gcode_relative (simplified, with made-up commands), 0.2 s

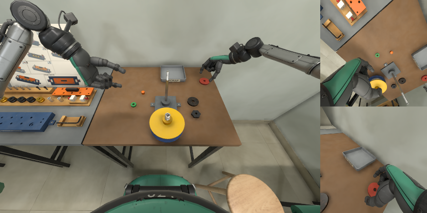R 646 -253 881, -17 34 -92, 90 43 -1, 42, tips 15 8 124, 15 86 125, 6 44 74, -10 40 66, -21 39 60. L 456 144 1013, 1 -91 -42, 1 -42 91, 35, tips 15 -12 125, 15 -81 126, 6 -44 74, -10 -40 66, -22 -39 60. Base. Head 0 45. Camera 142 0 1269, 60 0 -80, 0 -100 0

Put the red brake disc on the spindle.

T1 G91 G1 X14.1 Y-8.4 Z-5.9 A0.0 B0.0 C0.0 S42.5
